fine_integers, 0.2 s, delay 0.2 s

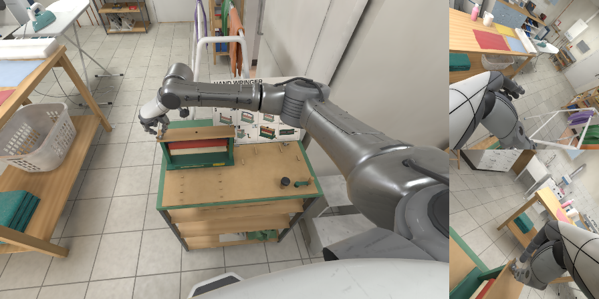R 677 60 225, 19 -1 -98, 3 100 -1, 5, tips 16 35 134, 17 66 136, 7 47 80, -11 44 71. L 591 239 644, 61 -69 -39, -58 -72 37, 104, tips 9 10 133, 25 -112 135, 6 -113 135, -11 -113 131. Base. Head -17 52. Camera 129 -20 755, 59 -18 -79, -29 -96 0
67707,5955,22528,416,29459,-160,513,1607,3540,13406,1718,6610,13554,711,4737,8014,-1072,4357,7135,59067,23904,64359,21349,-4711,11676,10370,877,988,13310,2492,-11247,13484,648,-11253,13532,-1139,-11327,13128,0,0,0,-2991,9021

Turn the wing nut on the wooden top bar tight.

67705,5883,22573,-11734,25074,2392,498,1638,3535,13410,1709,6648,13561,707,4727,8044,-1071,4354,7161,59092,23943,64344,21349,-4721,11681,10370,877,987,13310,2493,-11248,13484,648,-11251,13532,-1139,-11327,13128,2,-2,1,-2987,9015
